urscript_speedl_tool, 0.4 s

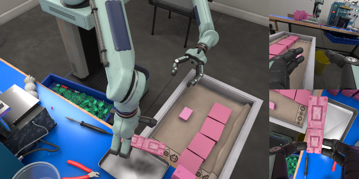R -25 670 342, 0 100 1, -32 1 -95, 38, tips 0 -30 158, 15 30 160, -15 30 159. L 232 791 739, -56 26 -78, -82 -23 52, 68, tips 0 46 177, 15 -44 178, -15 -44 178. Camera 1495, 0 77 64, 100 0 0

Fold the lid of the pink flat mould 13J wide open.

speedl(in_tool([-0.014, 0.077, 0.072, -0.01, 0.02, 0.51]), a=5) # right
rq_move(216) # right
set_thumb([0.000, 0.000, 0.000]) # right
set_index([0.000, 0.000, 0.000]) # right
set_middle([0.000, 0.000, 0.000]) # right
speedl(in_tool([0.000, 0.000, 0.000, 0.00, 0.00, 0.00]), a=5) # left
rq_move(142) # left
set_thumb([0.000, 0.000, 0.000]) # left
set_index([0.000, 0.000, 0.000]) # left
set_middle([0.000, 0.000, 0.000]) # left
